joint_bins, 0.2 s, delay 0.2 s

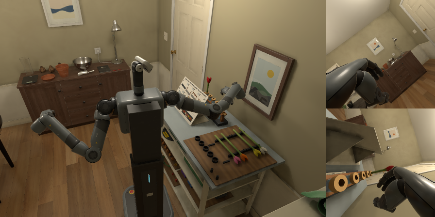R joints -44 63 58 74 128 -60 -104, 304 -782 235, 57 -36 -74, 77 54 33, 27, tips 17 25 123, 26 69 125, 6 69 125, -13 40 67. L joints -40 18 82 128 108 -74 -39, 214 580 294, 58 -1 -82, -82 1 -58, 45, tips 17 -16 123, 26 -77 124, 6 -77 124, -13 -41 67. Torso joints 734. Base. Camera -1116 154 1186, 80 -21 -56, -25 -97 0

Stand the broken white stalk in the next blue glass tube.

127 116 138 135 104 128 164 73 128 128 128 128 128 128 128 128 128 128 128 128 128 127 127 128 128 128 127 120 128 128 128 128 128 128 128 128 128 128 128 128 130 128 128 128
